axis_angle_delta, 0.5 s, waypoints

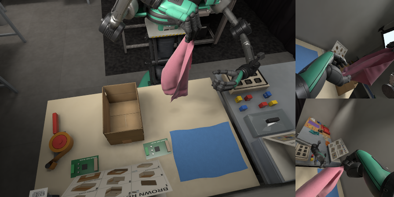R 540 -96 1355, 20 32 -92, 47 80 38, 0, tips 14 58 117, 22 55 125, 4 52 124, -12 49 122, -28 51 110. L 556 82 1114, -30 -95 7, -95 30 0, 34, tips 15 -22 124, 21 -71 125, 4 -72 125, -13 -72 122, -27 -74 109. Base. Camera 964 -307 1711, -50 9 -86, 17 99 0

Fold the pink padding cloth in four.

right position: 0.0 0.0 0.0; rotation: -0.15 -0.16 0.98 0.3; thumb: 0.5 1.7 -1.2; index: -0.3 -2.1 -1.1; middle: 0.1 -0.9 -0.5; ring: 0.0 0.0 0.0; little: 0.0 0.1 0.0
left position: 0.1 -0.1 0.0; rotation: -0.54 0.84 -0.05 0.2; gripper: 3.4; thumb: 0.0 0.1 0.0; index: 0.0 0.0 0.0; middle: 0.0 0.0 0.0; ring: 0.0 0.0 0.0; little: 0.0 -0.1 0.0
base: 0.0 0.0 0.0
